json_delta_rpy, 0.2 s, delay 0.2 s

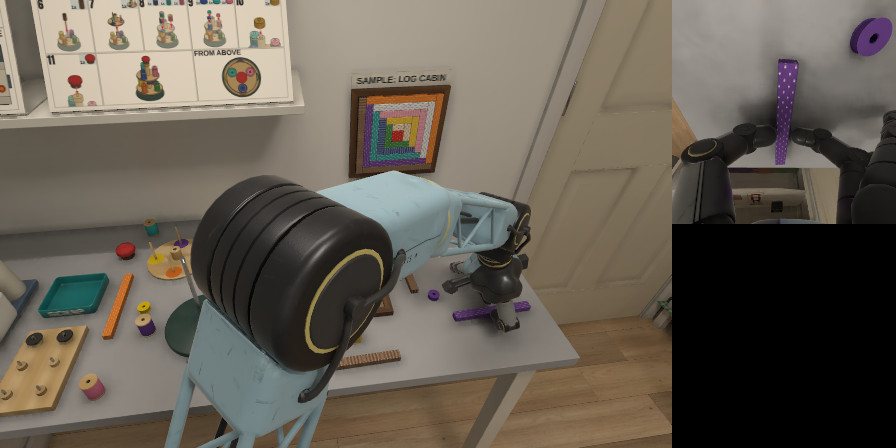R 693 -361 15, 17 -22 -96, 90 43 6, 17, tips 0 -21 157, 30 124 157, 0 19 160, -30 124 157. Camera 92 -165 679, 75 19 -63, 25 -97 1

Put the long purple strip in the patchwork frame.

{"arm": {"grip": 0.05, "thumb": {"thumb_x": 0.0, "thumb_y": 5.2, "thumb_z": -0.1}, "middle": {"middle_x": 0.0, "middle_y": -5.1, "middle_z": 0.1}}}
